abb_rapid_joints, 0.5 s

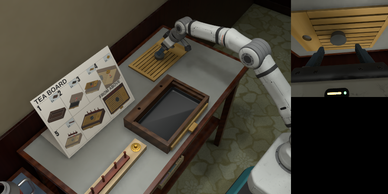R joints 4 48 58 6 45 -12, 854 -42 91, 48 4 -88, -9 100 0, 79. Torso joints 329. Base. Camera 39 957 1224, 45 -47 -76, -73 -68 -1
MoveAbsJ [4.3,48.3,58.4,6.2,45.1,-12.4], vmax, fine, tool0;
g_MoveTo 79.4;
Set_torso [329.0];
Set_base [0.0,0.0,0.0];

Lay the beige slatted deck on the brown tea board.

MoveAbsJ [4.2,53.2,54.0,6.2,44.6,-12.5], vmax, fine, tool0;
Set_base [-0.7,0.0,0.0];
